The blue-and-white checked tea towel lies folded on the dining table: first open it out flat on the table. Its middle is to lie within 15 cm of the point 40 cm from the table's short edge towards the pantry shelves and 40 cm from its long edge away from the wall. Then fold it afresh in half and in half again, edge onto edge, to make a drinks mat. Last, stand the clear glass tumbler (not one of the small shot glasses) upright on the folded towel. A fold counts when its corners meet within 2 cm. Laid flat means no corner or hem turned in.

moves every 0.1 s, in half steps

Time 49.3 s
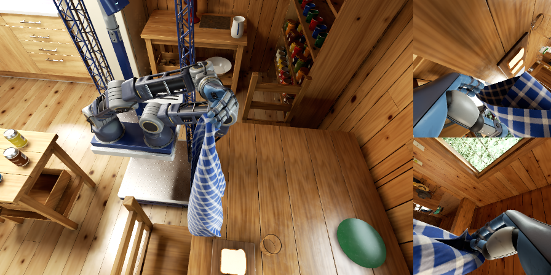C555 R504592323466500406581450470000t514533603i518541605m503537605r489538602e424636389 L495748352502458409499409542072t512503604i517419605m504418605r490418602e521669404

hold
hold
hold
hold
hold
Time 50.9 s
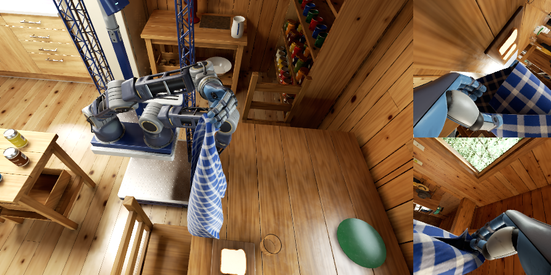C555 R504592323466500406581450470000t514533603i518541605m503537605r489538602e424636389 L498747334493442419505418557045t513488605i517431606m504430605r490429602e522675397

L496496461t500494500i500504500m500502500
L496494461t499509500i500496500m499498500
L496494467
L496494474m500498500
L495496476
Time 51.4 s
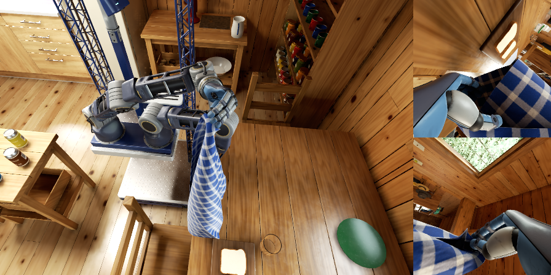C555 R504592323466500406581450471000t514533603i518541605m503537605r489538602e425636389 L497746325493442419505418557049t512491605i517430605m503430605r490429602e520675392

L496494478
L496494478
L497494480
L498496490
L499496498
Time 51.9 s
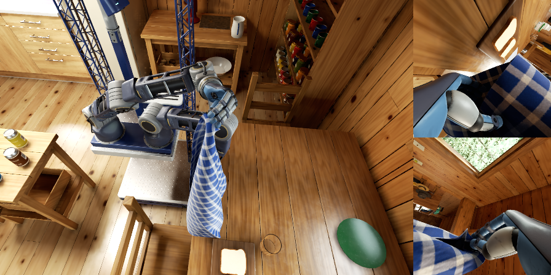C555 R504592323466500406581450471000t514533603i518541605m503537605r489538602e425636389 L497746320493443418505418557049t512491605i517430605m504430605r490429602e519674388

hold
hold
hold
hold
L499496503t500494500i500505500m500505500r500505500
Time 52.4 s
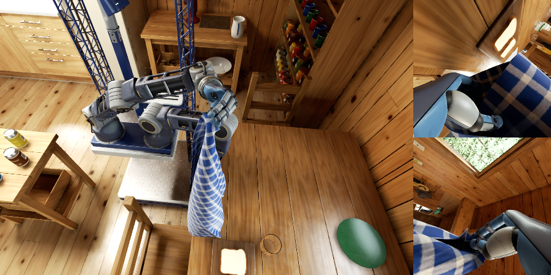C555 R504592323466500406581450470000t514533603i518541605m503537605r489538602e425636389 L497746320493442418505418557049t512491605i517430605m504430605r490429602e518674388

L499494503
L500492504m500505500r500505500
Lt500496500i500505500m500505500r500505500
L498494505t500496500i500505500m500505500r500505500
L497492503t500496500i500505500m500505500r500505500
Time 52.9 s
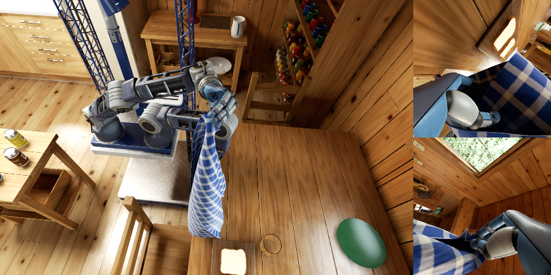C555 R504592323466500406581450471000t514533603i518541605m503537605r489538602e425636389 L497744320493443418505418557033t512484605i517438605m504438605r490437602e518673389

L499492503t500496500i500506500m500505500r500505500
L499494503t500496500i500506500m500505500r500505500
L500494504t500496500i500506500m500505500r500505500
L500492504t500495500i500506500m500505500r500505500
Lt500495500i500506500m500505500r500505500
